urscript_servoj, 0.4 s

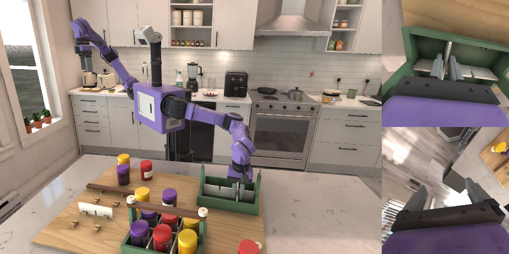R joints 160 33 63 84 24 -148 107, 386 -174 1402, 0 0 -100, 0 100 0, 94. L joints 105 138 83 95 42 114 -41, 114 710 977, 2 1 -100, 62 -79 0, 18. Torso joints 806. Base. Camera 753 1171 1564, -60 -72 -36, -77 63 2
servoj([2.7951, 0.5781, 1.0940, 1.4575, 0.4272, -2.5846, 1.8740]) # right
rq_move(0) # right
servoj([1.8286, 2.4074, 1.4462, 1.6661, 0.7387, 1.9814, -0.7236]) # left
rq_move(207) # left
set_torso([0.806])
set_base([0.000, 0.000, 0.0000])

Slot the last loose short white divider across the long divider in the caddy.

servoj([2.7930, 0.5770, 1.0942, 1.4555, 0.4261, -2.5845, 1.8729]) # right
servoj([1.7785, 2.3513, 1.5568, 1.7397, 0.7197, 2.1186, -0.5731]) # left
